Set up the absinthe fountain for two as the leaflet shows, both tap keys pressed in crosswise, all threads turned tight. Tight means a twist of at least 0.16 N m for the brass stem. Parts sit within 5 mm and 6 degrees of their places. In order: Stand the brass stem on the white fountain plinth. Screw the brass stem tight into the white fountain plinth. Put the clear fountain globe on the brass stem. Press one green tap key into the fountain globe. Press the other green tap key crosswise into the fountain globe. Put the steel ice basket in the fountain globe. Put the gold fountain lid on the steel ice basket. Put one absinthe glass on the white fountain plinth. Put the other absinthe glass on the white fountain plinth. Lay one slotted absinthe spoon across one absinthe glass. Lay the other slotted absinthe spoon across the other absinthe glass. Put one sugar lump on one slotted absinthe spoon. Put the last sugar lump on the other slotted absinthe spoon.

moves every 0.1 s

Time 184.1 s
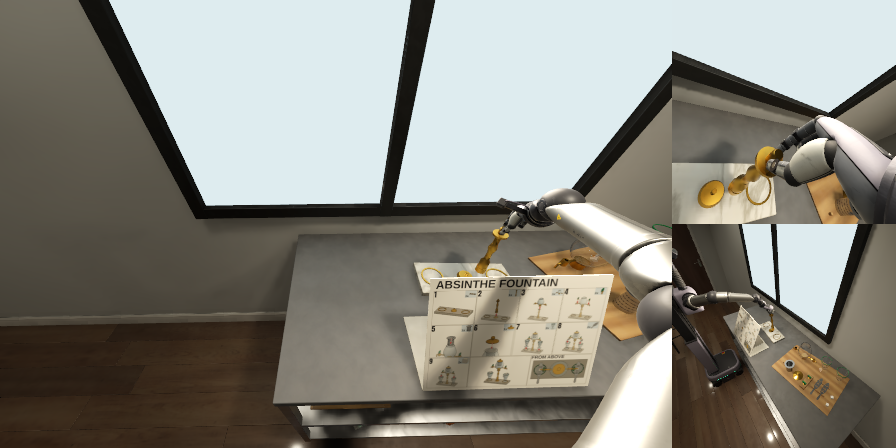C541 R621611374487598514561496579004t512527604i513550604m506538552r492536547e592557277 E500541

hold
hold
hold
hold
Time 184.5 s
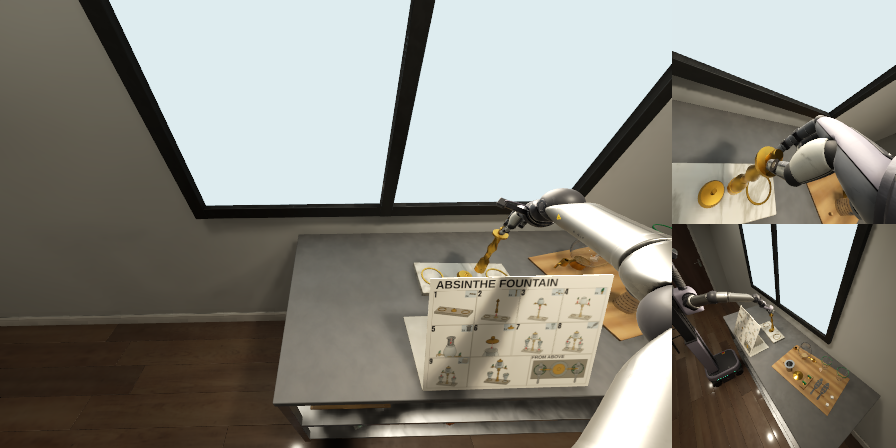C541 R621611374487598514561496579004t512527604i513550604m506538552r492536547e592557277 E500541

hold
R497496498
R496497498
R494497497
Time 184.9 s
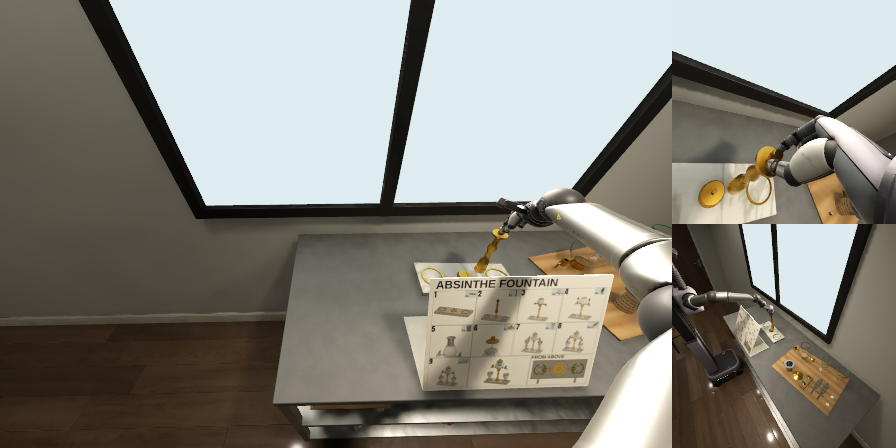C541 R621611374487598514561496579004t512527604i513550604m506538552r492536547e592556277 E500541

R491497497e498493499
R488497497
R485497497
R483498497
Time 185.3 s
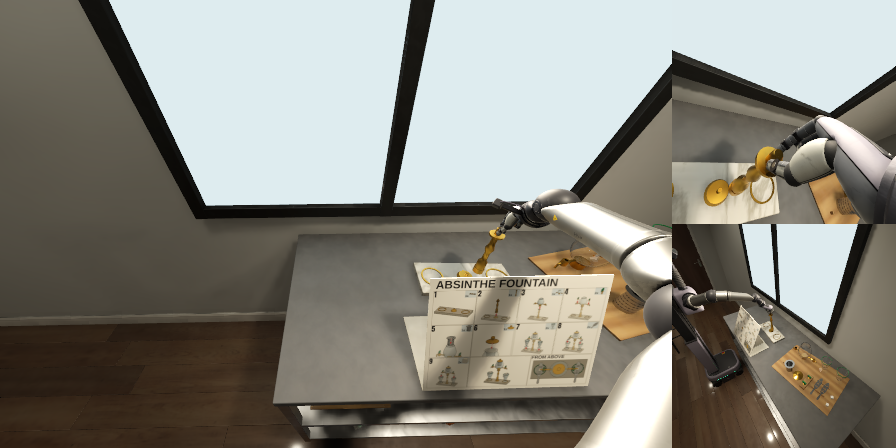C541 R618611374487598514561496579004t512527604i513550604m506538552r492536547e591554276 E500541

R483498497
R484498497
R487497497
R490497497
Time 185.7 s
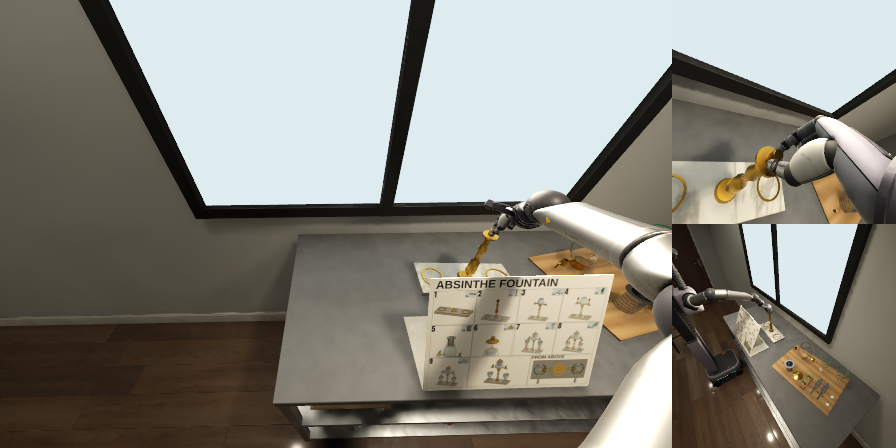C541 R613612373487598514561496579004t512527604i513550604m506538552r492536547e590551276 E500541

R493497498
hold
hold
hold
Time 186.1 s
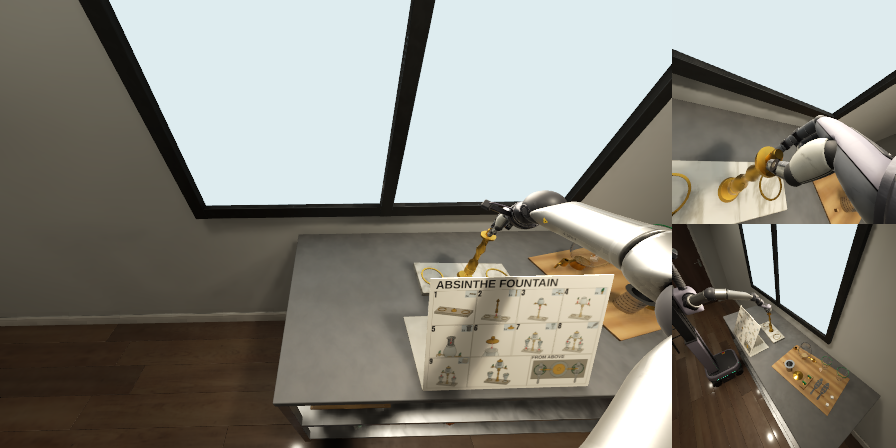C541 R612612373487598514561496579004t512527604i513550604m506538552r492536547e590551276 E500541

hold
R498499498
R499501498
R499504498
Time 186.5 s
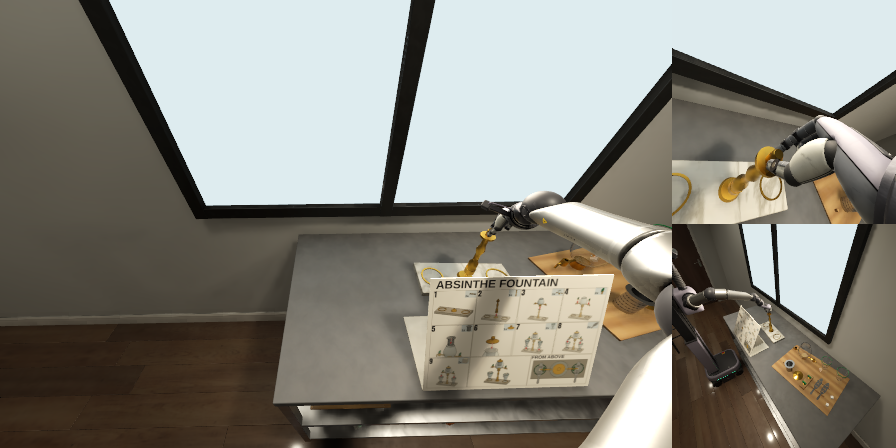C541 R612612373487598514561496579004t512527604i513550604m506538552r492536547e590551276 E500541

R499504498
R498504498
R498504498
R498505498
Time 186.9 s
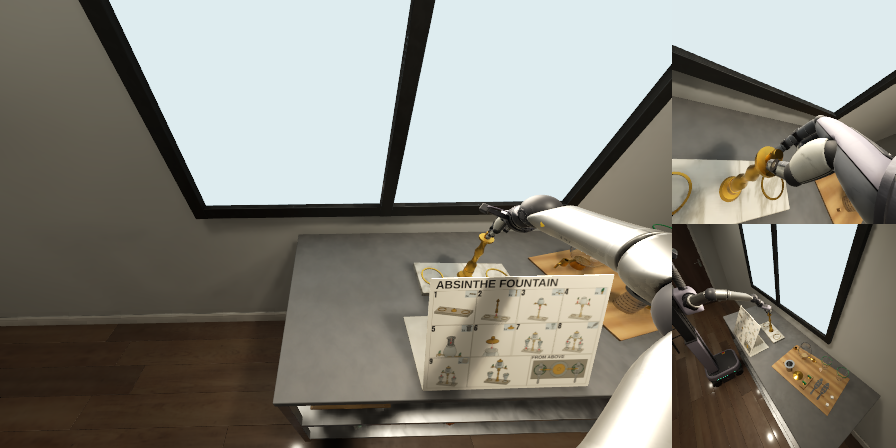C541 R612615373487598514561496579004t512527604i513550604m506538552r492536547e590552276 E500541

R499505498
R499503498
hold
hold
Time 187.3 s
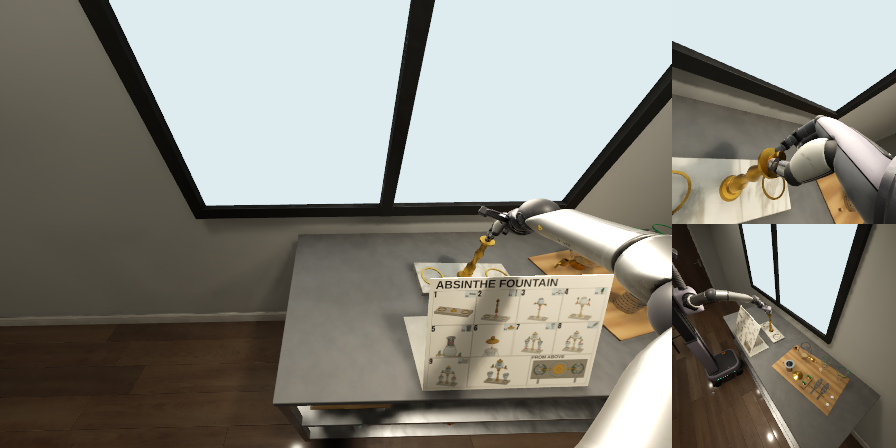C541 R612617373487598515561496579002t512529603i513550605m506538552r492536547e590552276 E500541

hold
R499499498
R501499497
R503499496
R504500496t503518493i504481492
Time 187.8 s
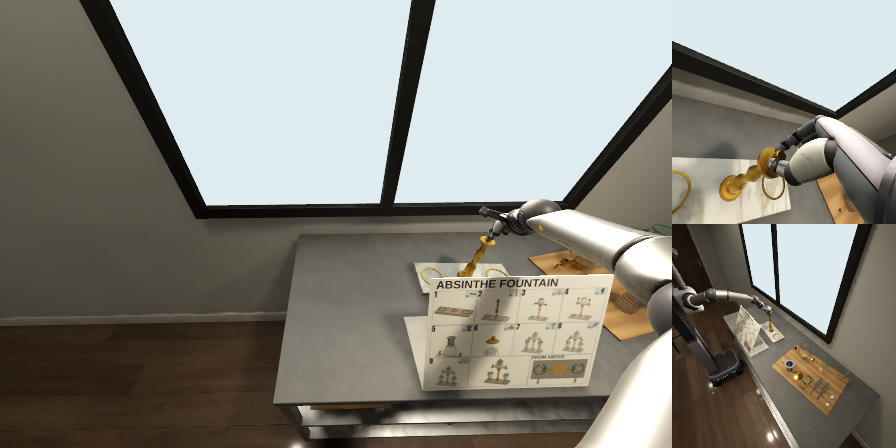C541 R613617373487598515561496579003t513529603i513550605m506538552r492536547e591553276 E500541

Rt500506498i501493498
Rt499500500i500501500
Rt499498500i500502500
Rt499497500i500503500
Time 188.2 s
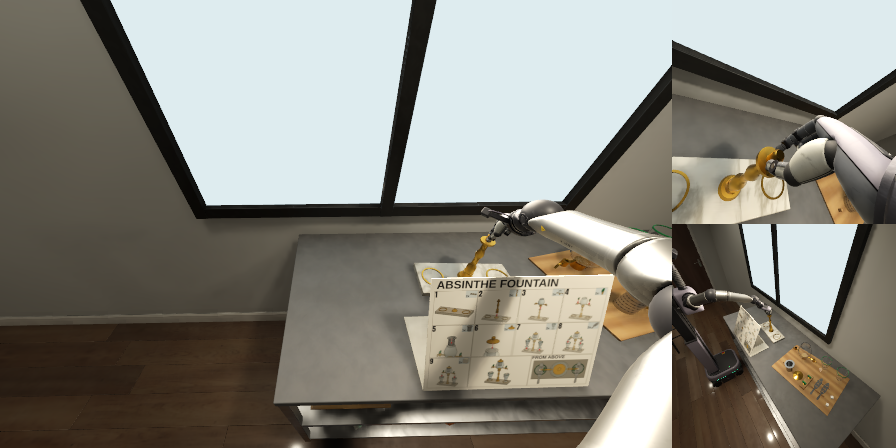C541 R614617373487598515560496580006t513526604i513552605m506538552r492536547e592553276 E500541

Rt499497500i500503500
Rt500487500i500513500m500499504r500499504
Ri499511500m500499505
Ri500509500r500499504
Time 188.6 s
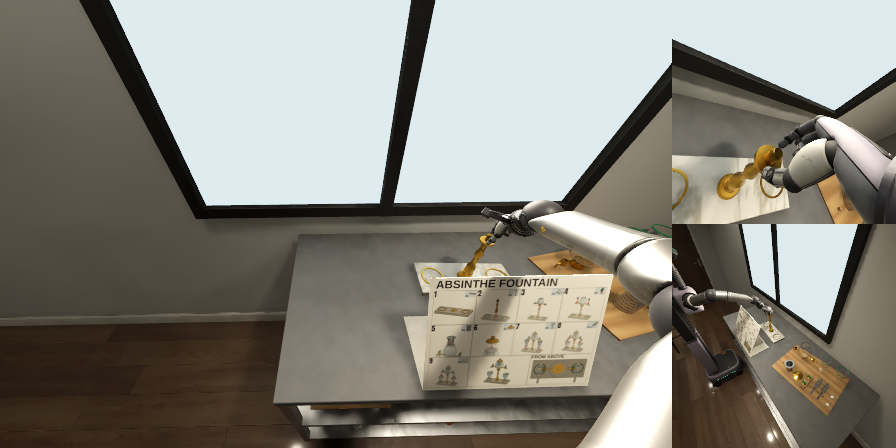C541 R614617372487598514561496579020t512517604i513562605m506537555r492535550e591553276 E500541

Rt500496500m499500505r500499504
Rm499500505r500499504
hold
Rm500500503r500500502
hold
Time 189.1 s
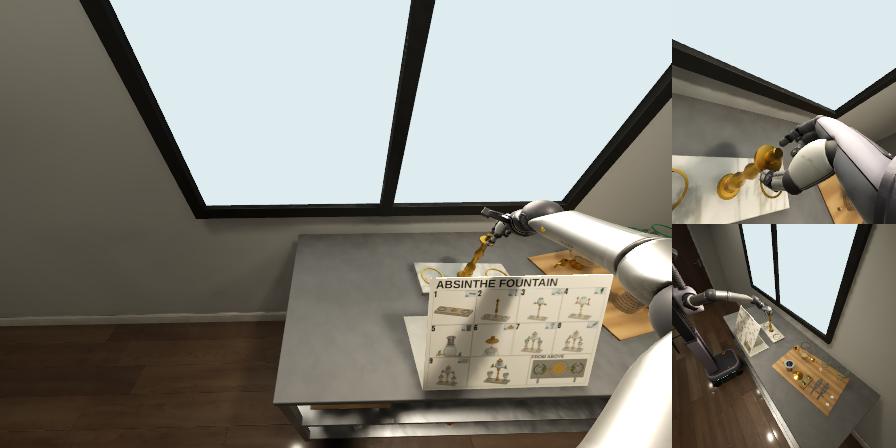C541 R614617372487598514561496579025t512513604i513565605m505537562r492534555e591553276 E500541

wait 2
R499498499
R499489499
R499480499
R498472499
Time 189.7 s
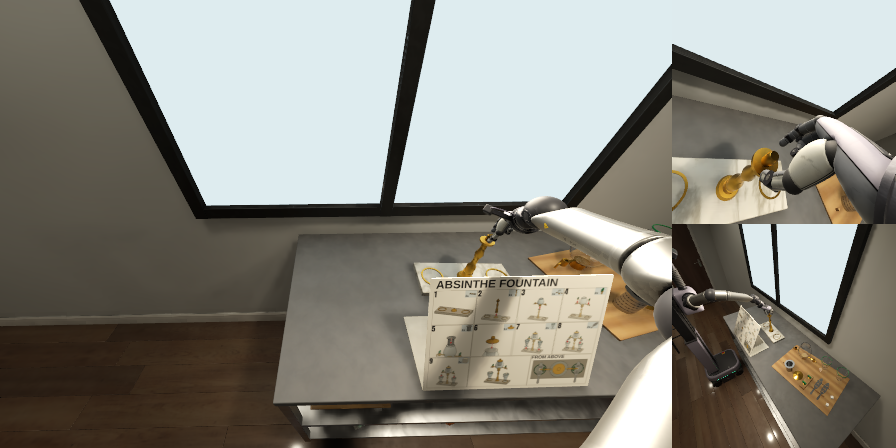C541 R614614372487598515561496579025t512513604i513565605m505537562r492534555e591553276 E500541

R498471499
R499477499
hold
hold
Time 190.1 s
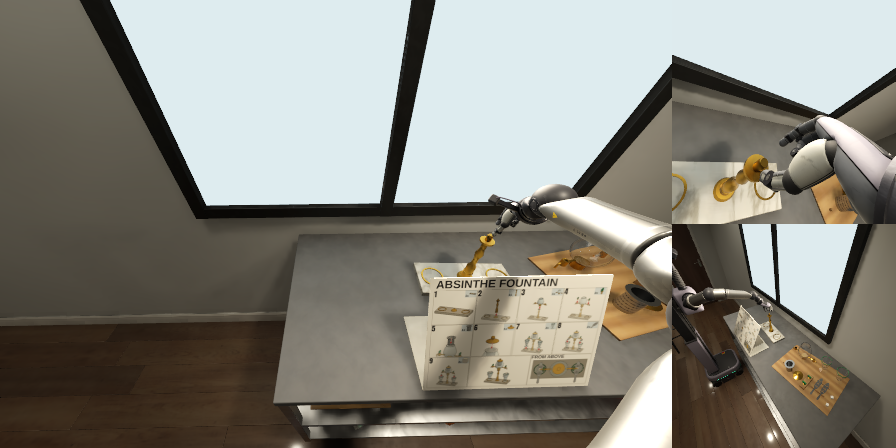C541 R614607372487598514561496579025t512513604i513565605m505537562r492534555e591551275 E500541

hold
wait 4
R499500500
hold
hold
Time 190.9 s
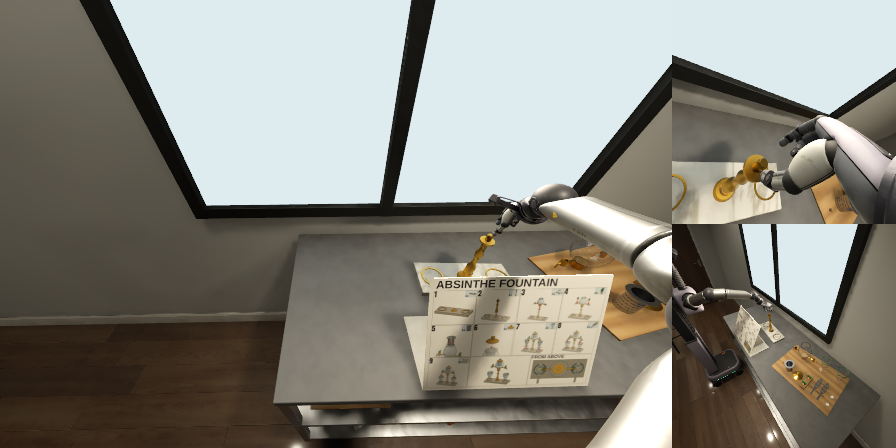C541 R614607373487598514561496579025t512513604i513565605m505537562r492534555e591551275 E500541

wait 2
Rt500499501i500502501
Rt500494501i501507501m500500509
Rt500486501i504515501m499511529
Rt501481500i504517500m499531540
Rt501482498i505516498m500549533
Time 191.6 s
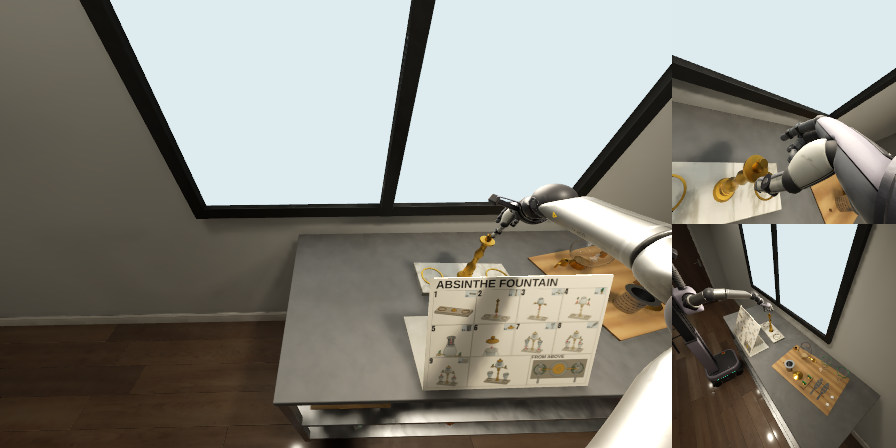C541 R614607373487598514561496579049t512501605i516579606m504545590r492534555e591551275 E500541

Ri504510498m501538517
Rm501525502
Rm501512499
hold
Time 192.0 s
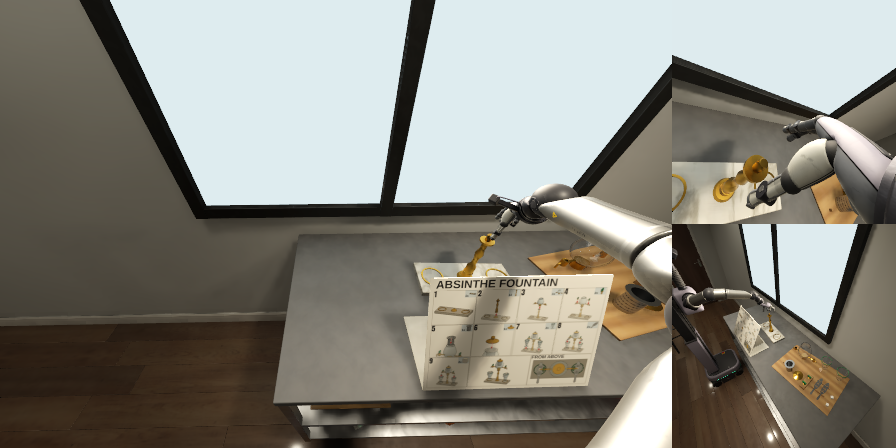C541 R614607373487598514561496579080t513490603i520589604m505586606r492534555e591551275 E500541

hold
Rm500501500e504505498
Re508512496
Re512518495
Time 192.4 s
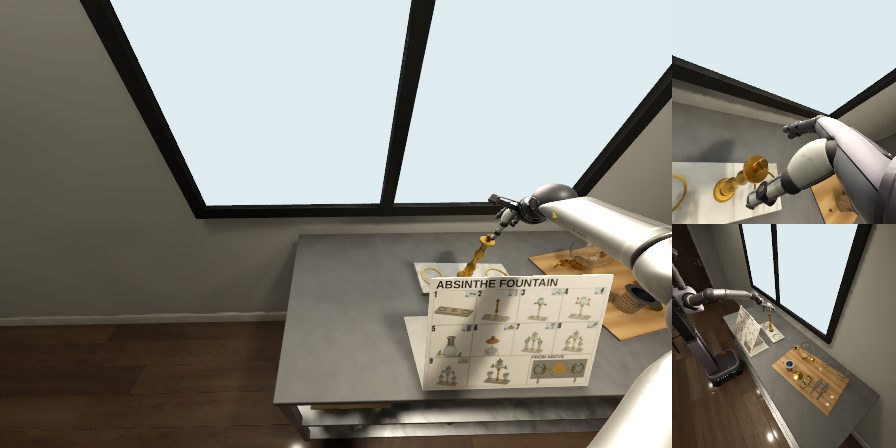C541 R614607373487598515561496579080t513490603i520589604m505590605r492534555e592552274 E500541

R499499499e512520495
Re512521495
Re510521496
Re509521496
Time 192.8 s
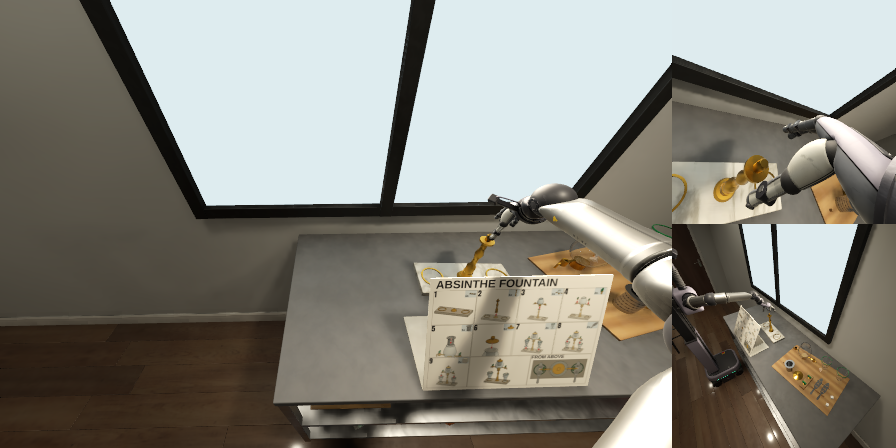C541 R614607373487598514560496580080t513490603i520589604m505590605r492534555e596558273 E500541

Re507519497
hold
hold
hold
